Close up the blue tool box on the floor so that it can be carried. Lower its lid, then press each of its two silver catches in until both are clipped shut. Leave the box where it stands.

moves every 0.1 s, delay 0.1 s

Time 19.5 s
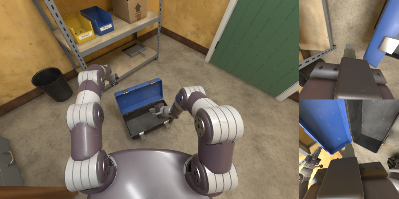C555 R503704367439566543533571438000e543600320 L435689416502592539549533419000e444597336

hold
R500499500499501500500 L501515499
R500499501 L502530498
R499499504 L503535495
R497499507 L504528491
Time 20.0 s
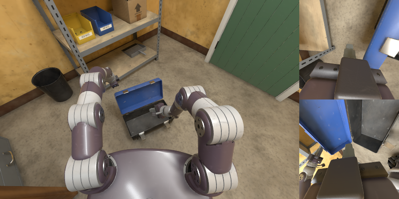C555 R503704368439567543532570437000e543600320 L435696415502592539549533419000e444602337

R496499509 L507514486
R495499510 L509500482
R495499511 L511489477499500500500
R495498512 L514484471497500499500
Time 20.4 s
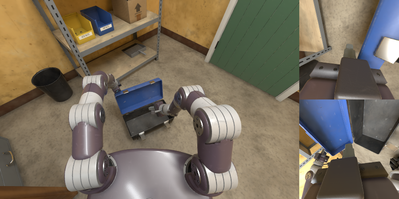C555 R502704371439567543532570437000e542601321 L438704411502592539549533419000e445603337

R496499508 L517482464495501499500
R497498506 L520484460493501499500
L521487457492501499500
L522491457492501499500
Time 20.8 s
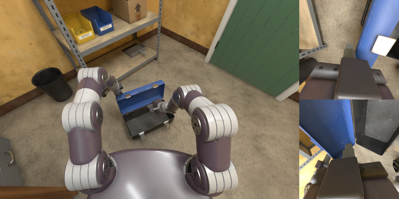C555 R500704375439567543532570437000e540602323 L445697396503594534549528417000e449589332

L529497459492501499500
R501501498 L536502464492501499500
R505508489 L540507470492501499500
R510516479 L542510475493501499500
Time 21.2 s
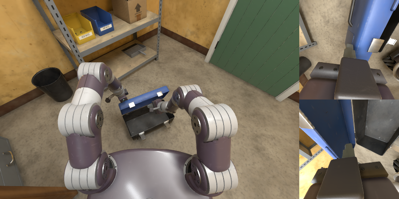C555 R500704375439567543532570437000e540602323 L458695380505597523548518414000e456580328

R513525473 L544513480493501499500
R514531471 L545515484493501499500
R513534472 L545517487492502499500
R512534474 L544519488493502499500
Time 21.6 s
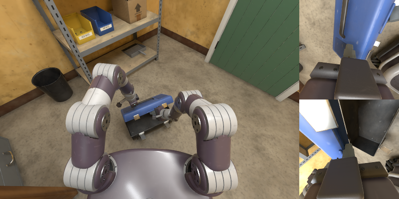C555 R505714365439567543532570437000e543609321 L476701371506599513547509412000e468583329

R511533477 L541523490495501499500
R509531481 L538526491496500499500
R507528485 L533526492
R505526488 L528524493
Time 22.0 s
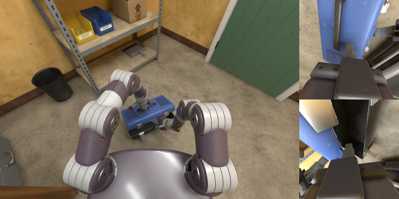C555 R509728356439567543532570437000e546622319 L493710367507600505546501411000e479593330

R504522491 L521521495
R503519494 L516518496
R501514495 L513513496500500499500
R499512493 L510508495
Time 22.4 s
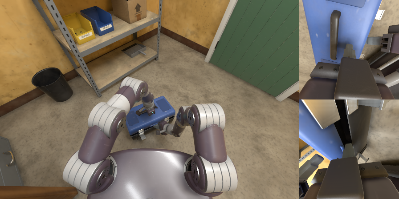C555 R511738352439567543532570437000e548632318 L502719365507600504546500411000e486602330

R500512490 L506507496
R502514487 L502508499
R503515480496499501500 L500509500
R502514474493498503500 L500509500
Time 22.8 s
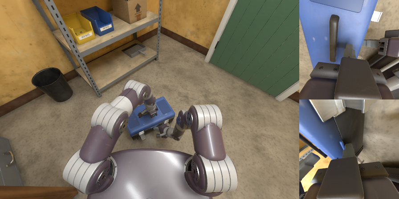C555 R512745348439567543532571437000e548638316 L506724363508600504546500411000e488606330

R495516469490498504500 L500508500
R486518467487498505500 L500508500
R477518471486498506500 L500506500
R470517475486498505500 L500506500
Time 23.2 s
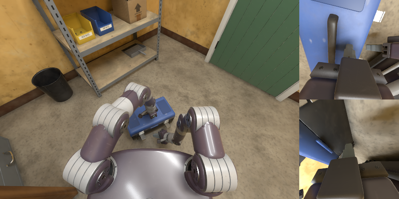C555 R511751337435568534531564430000e548644314 L506728363508600504546500411000e488609330

R466512480488498504500 L500506500
R467507485491499503500 L500508500
R479502492
hold
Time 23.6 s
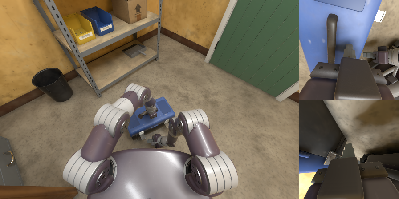C555 R498758328430569519529552420000e538649313 L506729364507600504546500411000e488611331

hold
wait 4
R500500501
hold
hold
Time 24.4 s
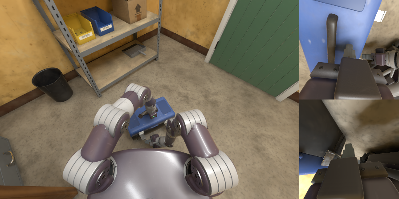C555 R494758326430569518528550418000e537649313 L506729364507600503546500411000e488611331

hold
R496489499 L500509498
R491479498 L500510496
R490474501503499499500 L500511496
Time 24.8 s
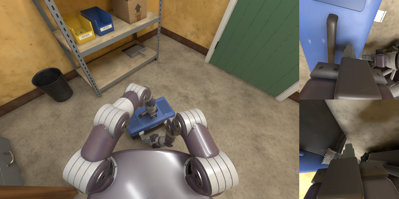C555 R493755326430569518528551418000e536648313 L506729364507600504546500411000e488611331

R491473506507499498500
R490474514510499497500
R490479518511499496500
R492485517511499495500
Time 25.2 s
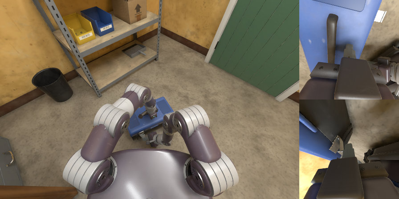C555 R490744329432569524532557424000e531637313 L506729364507600504546501411000e488611331

R493490516510500495500
R494494513506500497500e498496488
R495497511
R494497513
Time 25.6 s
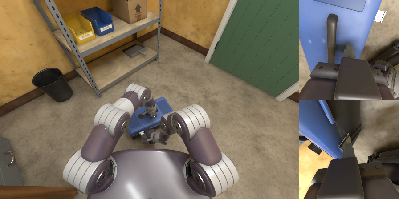C555 R488742334436570531536563431000e528633310 L506729364507600504546501411000e488611331

R493498514
L500511495
hold
hold
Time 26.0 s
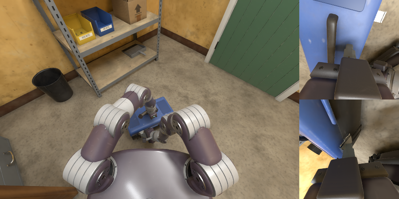C555 R487742335436571531536563431000e528633310 L506729364507600505546501411000e488611331

R505497497502502501500
R517496487502502500500
R534500485501502499500e523499495
R545508493501502499500
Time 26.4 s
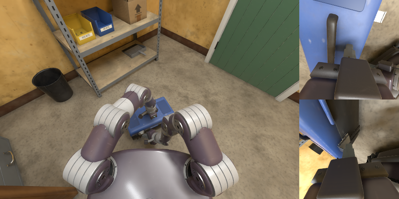C555 R490741333437570533535564432000e530632309 L506729364507600505546501411000e488611331

R551512501501502498500
R553515506501502498500
R552517509500502498500
R551518511500503497500
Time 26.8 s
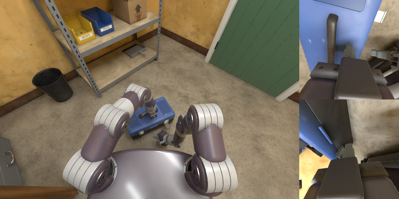C555 R513746334439571536535565432000e547636310 L506730364507600505546501411000e488611331

R550519515501503497500
R547519518501502497500
R542518520501502497500
R535516522501502497500
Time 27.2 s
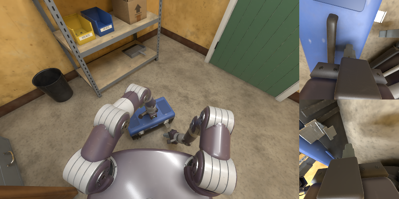C555 R533754341442572539535565432000e564643311 L506730364507600505546501411000e488611331

R523511522500502497500
R512504520
R504491514500501499500
R501480509500501499500
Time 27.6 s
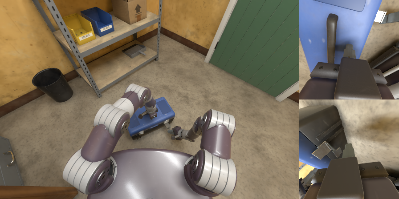C555 R542757350445573541535564432000e569648312 L506730364507600505546501411000e488611331

R498474508
R496473510
R492474517
R490479521
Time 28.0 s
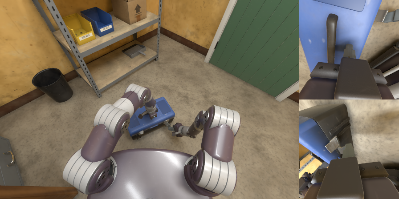C555 R541747354447574541535564431000e569638315 L505730364507600505546501411000e488611331

R492486515 L500511494
R493491514
R494495512
R495497510
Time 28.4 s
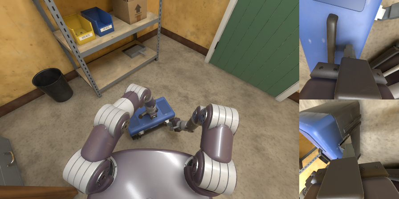C555 R538742359446574541535564431000e565632318 L506730364507600505546501411000e488611331

R495498512
R495499512
hold
hold
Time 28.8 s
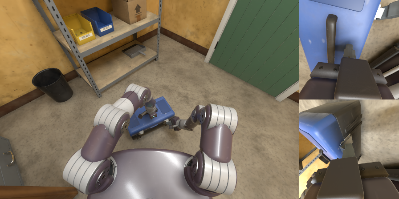C555 R537741361446574540535563431000e564632320 L505729365507600506546502411000e488611331

hold
R502499496 L501505492
R508497484 L501497492
R514490470 L501481493
R516485465 L501465498
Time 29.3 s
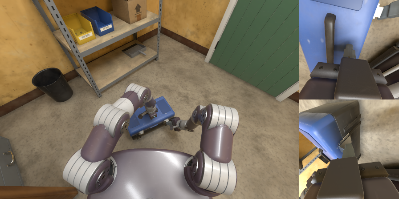C555 R538741358446574541535564431000e566631317 L505729362507600504546501411000e488610330

R510489476 L500473499
R503496491 L500490500
R500500498
L500499500
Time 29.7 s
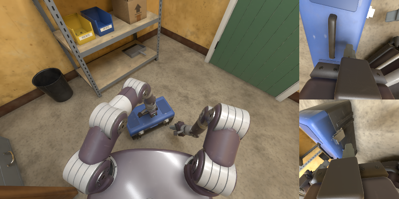C555 R543737349446573541535564432000e571626314 L506720362508600504546500411000e488601329

hold
hold
R500500499 L499500500
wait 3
R505482489501500500540 L499481499500501500540
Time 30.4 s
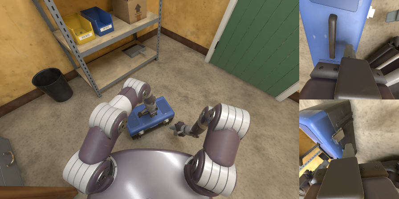C555 R543737349446573541535564431000e571627314 L506720362508600504546500411000e487601329

R510466478501500500540 L499463499500501500540
R510460478501500500540 L500457500501500500540
R507464483500499500540 L500463499500500500540
R505472489500499500540e508471497 L500471499500500500540e498485495
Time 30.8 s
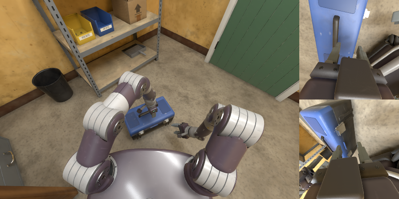C555 R547724341446573542535565432065e574615310 L505706362508600505546501411067e486591327

R503479492500500500516 L499479500500500500515
R501488496 L499489500
hold
hold
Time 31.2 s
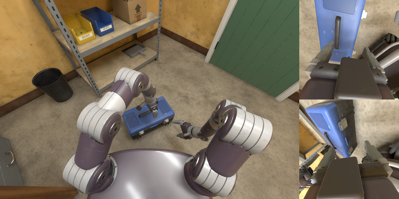C555 R548717339446573542535565432094e577606308 L505699362508600505546500411094e485584324

hold
hold
hold
hold
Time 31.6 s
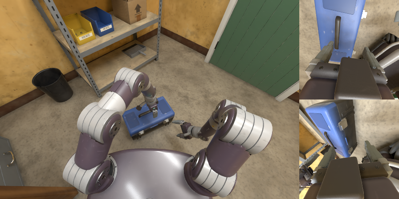C555 R548717339446573542535565432094e577606308 L505699362508600504546500411094e485584324

hold
hold
hold
hold
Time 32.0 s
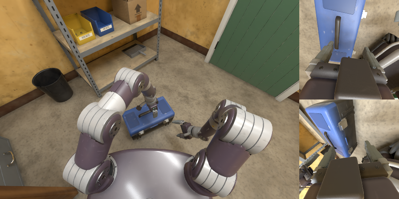C555 R548717339446573542535565432094e577606308 L505699362508600504546500411094e485584324

done
